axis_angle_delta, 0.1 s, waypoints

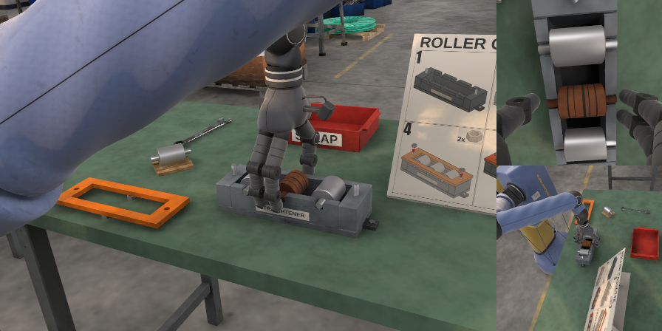R 652 -199 905, 0 0 -100, -99 -13 0, 107, tips 0 -65 177, 15 64 178, -15 64 178. Base. Camera 63 -713 1306, 63 65 -42, 69 -72 -8

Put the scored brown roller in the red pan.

position: 0.0 0.0 0.1; rotation: 0.92 -0.39 0.06 0.2; gripper: 7.1; thumb: 0.0 4.4 -0.5; index: 0.0 -2.8 0.0; middle: 0.0 0.0 0.0
base: 0.0 0.0 0.0
